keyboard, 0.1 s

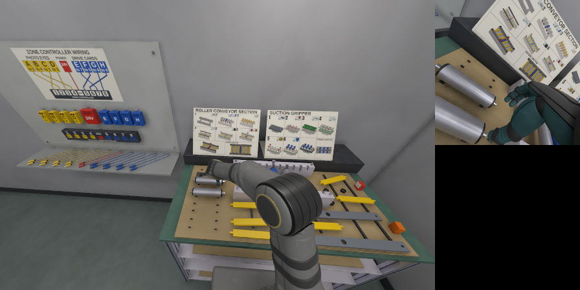R 16 588 486, 1 100 0, 31 -1 95, 56, tips 12 5 105, 18 73 106, 3 74 105. Base. Camera 714, 0 60 80, 100 0 0

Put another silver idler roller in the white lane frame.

> a15 f9 s2 q3 x1
